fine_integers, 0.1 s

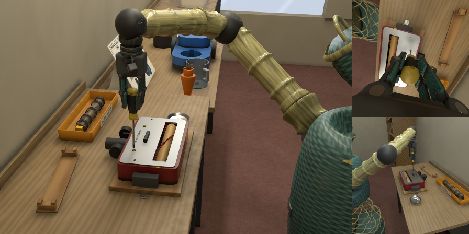R 682 -116 209, 0 1 -100, 100 -6 0, 31. Camera 432 1051 744, 9 -89 -44, -99 -11 2
68174,-11632,20926,-22886,-21451,-43,3087

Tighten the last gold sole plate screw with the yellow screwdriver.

68216,-11775,20899,-17241,-26194,-27,2143
